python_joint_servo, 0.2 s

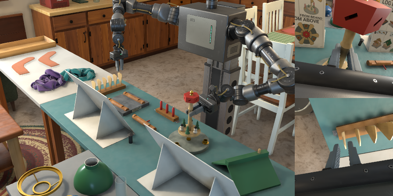R joints 111 60 -128 120 -68 0 -122, 419 -413 140, 0 0 -100, 100 -3 0, 20. L joints 46 66 -93 125 40 -37 -127, 548 311 171, 94 -23 -26, -24 -97 0, 17. Torso joints 727. Base. Camera 1530 1144 912, -58 -67 -46, -75 66 -1
right.servo_j([1.946, 1.045, -2.232, 2.089, -1.191, 0.001, -2.133])
right.gripper.move(0.020)
left.servo_j([0.801, 1.153, -1.624, 2.184, 0.693, -0.646, -2.208])
left.gripper.move(0.017)
torso.move(0.727)
base.move(0.000, 0.000, 0.000)

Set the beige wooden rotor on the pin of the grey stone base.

left.servo_j([0.747, 1.115, -1.631, 2.120, 0.743, -0.597, -2.232])
left.gripper.move(0.000)
